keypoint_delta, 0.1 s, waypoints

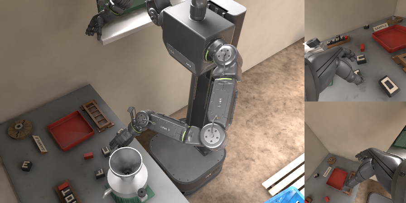R -244 712 1012, -36 75 -55, -60 26 76, 81, tips 13 -10 103, 18 89 104, 3 90 105, -11 90 102, -24 88 86. L -157 1101 754, -28 91 29, 72 0 70, 57, tips 13 -5 105, 20 -74 105, 5 -74 105, -9 -34 56, -18 -33 50. Base. Camera 1170, 0 74 67, 100 0 0

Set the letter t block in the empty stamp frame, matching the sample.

R500501501498498499499499500 L511501491497499496504500503t500500500i500500500m500500500r500501500l500500500 B500500500
